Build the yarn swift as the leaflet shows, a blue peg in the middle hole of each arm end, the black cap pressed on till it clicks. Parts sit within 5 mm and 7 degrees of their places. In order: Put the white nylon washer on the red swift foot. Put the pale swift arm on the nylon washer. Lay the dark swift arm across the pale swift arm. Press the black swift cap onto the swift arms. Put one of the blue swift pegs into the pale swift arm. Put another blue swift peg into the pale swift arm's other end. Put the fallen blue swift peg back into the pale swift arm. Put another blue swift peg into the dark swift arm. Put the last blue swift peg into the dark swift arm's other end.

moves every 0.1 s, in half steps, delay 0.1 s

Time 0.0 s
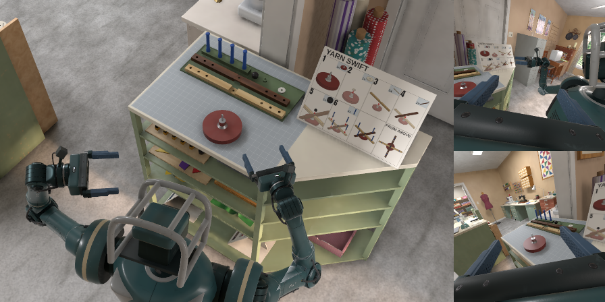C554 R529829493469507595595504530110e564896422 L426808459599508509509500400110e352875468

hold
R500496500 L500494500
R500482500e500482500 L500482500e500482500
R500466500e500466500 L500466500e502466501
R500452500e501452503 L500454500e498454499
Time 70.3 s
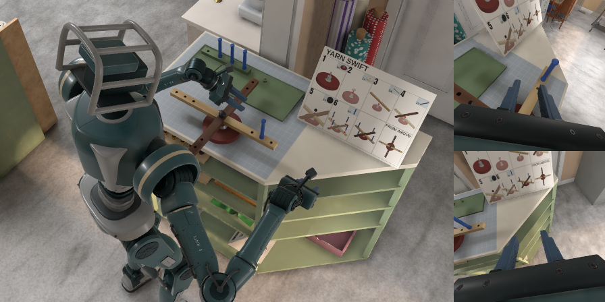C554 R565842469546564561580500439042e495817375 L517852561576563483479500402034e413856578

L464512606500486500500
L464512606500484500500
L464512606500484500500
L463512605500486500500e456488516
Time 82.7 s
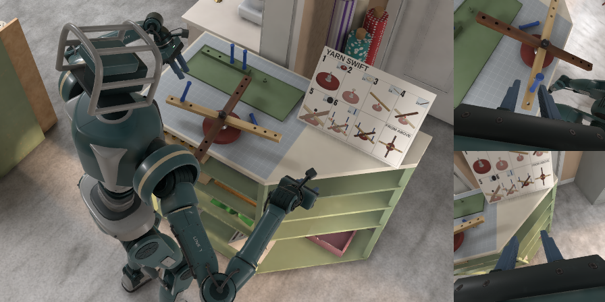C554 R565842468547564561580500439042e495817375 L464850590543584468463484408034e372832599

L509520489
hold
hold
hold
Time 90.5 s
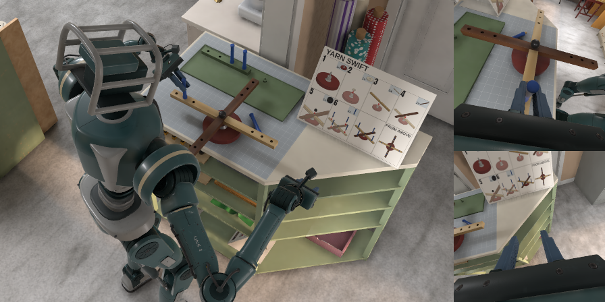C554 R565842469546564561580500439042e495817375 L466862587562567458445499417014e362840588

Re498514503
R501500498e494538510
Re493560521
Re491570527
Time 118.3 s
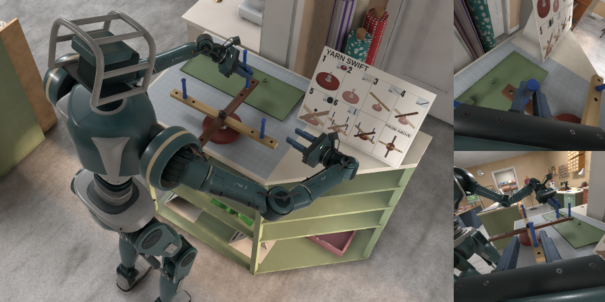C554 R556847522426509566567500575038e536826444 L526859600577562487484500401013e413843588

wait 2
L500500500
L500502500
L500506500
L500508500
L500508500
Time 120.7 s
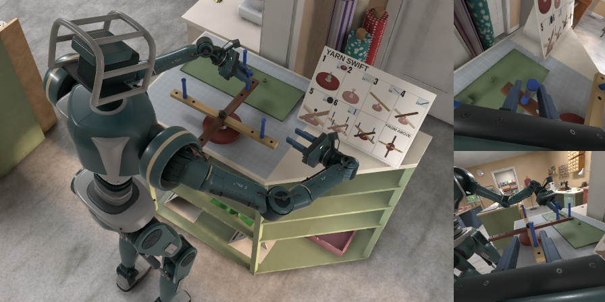C554 R556847522426509566567500575038e536826444 L526862600577562487484500401035e413844587

hold
L492492502
L476480505
L458468508
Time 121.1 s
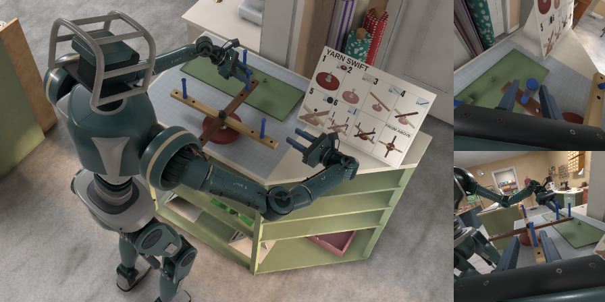C554 R556847522426509566567500575038e536826444 L525861600577562487484500401038e412844588

L443456511e456504516
L441460531498494499496
L451480557500484500500
L467504582500476500500
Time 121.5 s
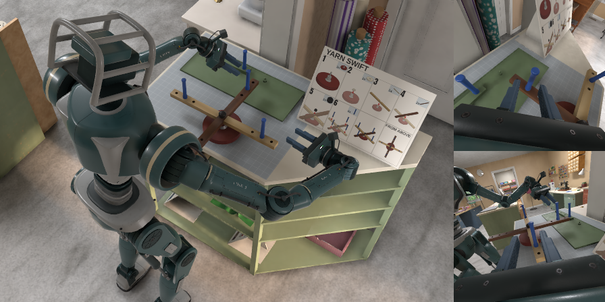C554 R556847522426509566567500575038e536826444 L514854605578562490487499401034e404845591

L483522594500470500500
L492534599500468500500
L496536599501468498500
L507538589501472498500
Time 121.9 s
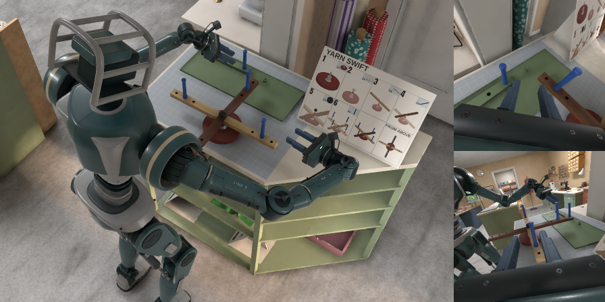C554 R556847522426509566567500575038e536826444 L510859625578562507509499400034e400844593

L525544569501480498500
L534542545502488501500
L534534522502494501500
L524518507
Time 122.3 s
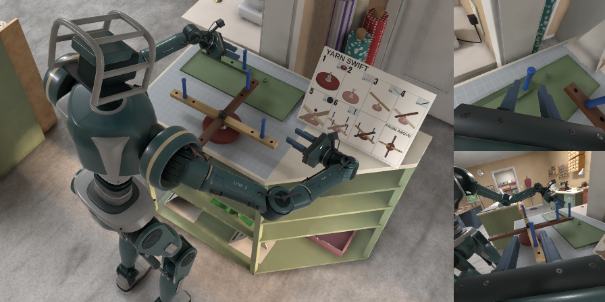C554 R556847522426509566567500574038e536826444 L515867638577561517522500402034e406842592

L511508501
hold
L501500498
hold
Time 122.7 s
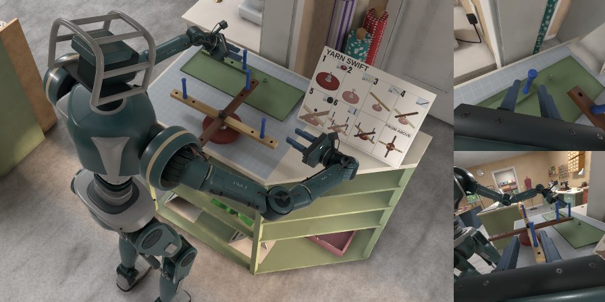C554 R556847522426509566567500575038e536826444 L517869639577561518522500403034e410841591

hold
L511506501
L521514503
L529518505
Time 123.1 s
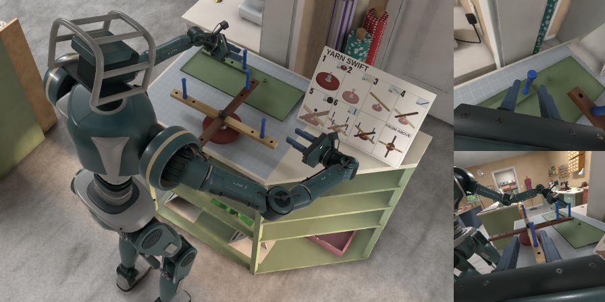C554 R556847522426509566567500575038e536826444 L519870639577561518522500403034e411841591

L531520506
L527518506
L519514504
L508508502
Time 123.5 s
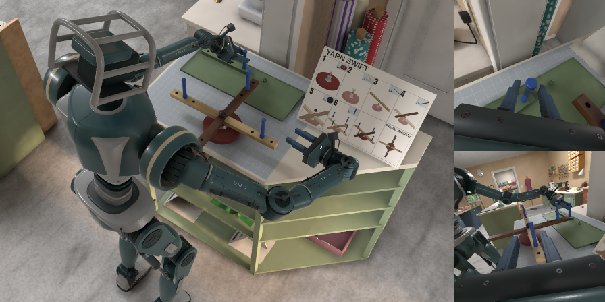C554 R556847522426509566567500575038e536826444 L524874640577561518522500403034e418837590

hold
L500500500
L500500500498500499478
hold
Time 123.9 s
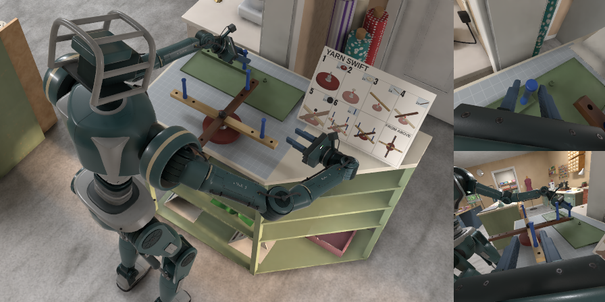C554 R556847522426509566567500575038e536826444 L525874640577561518522500403033e420837589

hold
hold
L500496500500500500497
L500476500
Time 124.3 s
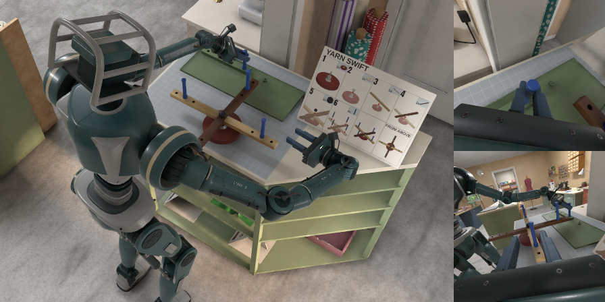C554 R556847522426509566567500575038e536826444 L525874640577561517522499403014e420837589

L499450497
L494422490500502500500e486496513
L489410475500506500500
L477420448500512500496
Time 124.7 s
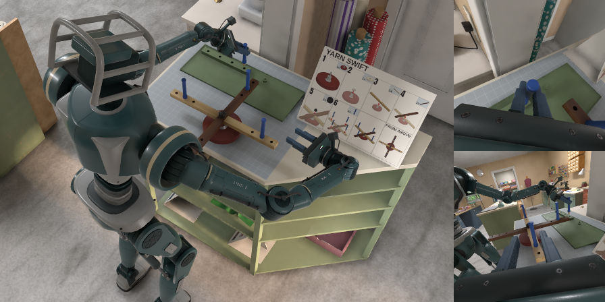C554 R556847522426509566567500574038e536826444 L524862639578561516521499402013e418836591

L467444421500518500508
L461468404500524500500
L458484396500526500500
L456492392500526500500
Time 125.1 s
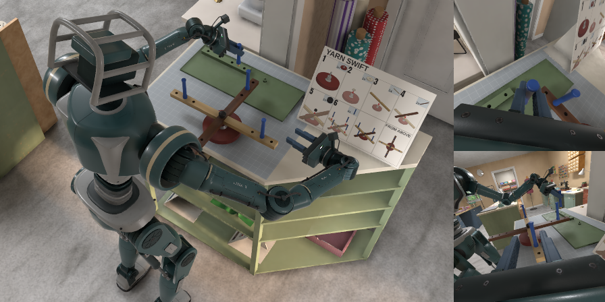C554 R556847522426509566567500575038e536826444 L517851621579561506508500400013e408840593

L456494392499526502500
L456496392499528502500e460528489
L456496392498528499500
L456494392498526499500
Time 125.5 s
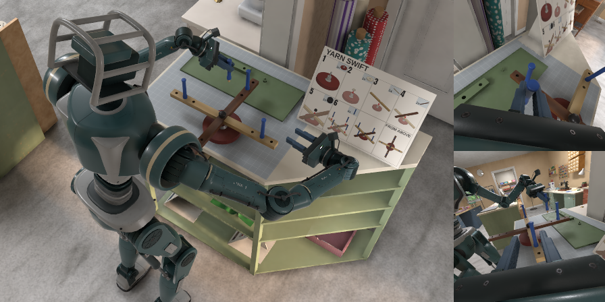C554 R556847522426509566567500575038e536826444 L508850599579561491489500401013e398846592

L456494392500526500500
L456494392500526500500
L454494391500528500500
L456494392500528500500
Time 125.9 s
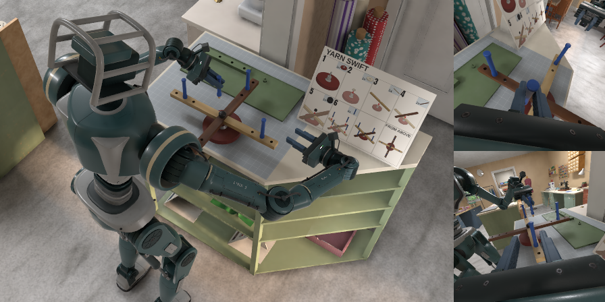C554 R556847522426509566567500575038e536826444 L498848576576561477471501404013e391850589

L456494392497526501500e488516484
L454494391497526501500e492516482
L455492394500526500500e495514485
L455494394500526500500e499512486
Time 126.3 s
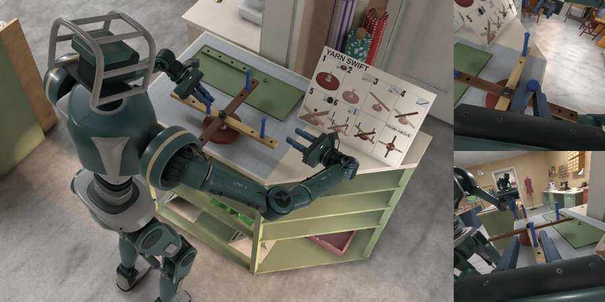C554 R556847522426509566567500575038e536826444 L489847556571561464455500411013e388853587

L456498396500526500500e503514483
L460514408500522500500
L466534427500518500500
L480544459
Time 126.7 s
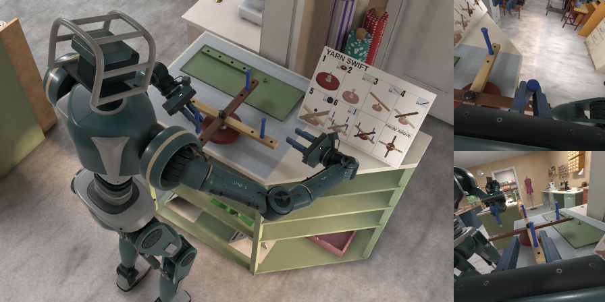C554 R556847522426509566567500575038e536826444 L479848532563561452439500421013e387856583

L493542484500504500500
L500526500
L501510503
hold
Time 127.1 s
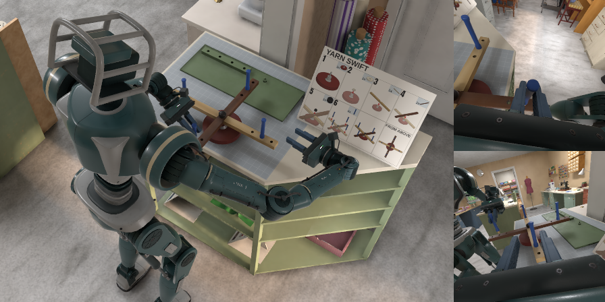C554 R556847522426509566567500575038e536826444 L477855529561561450436501423013e383859580

L500500500
hold
L499500497499500502500
L499500495
L498502496
L498504499
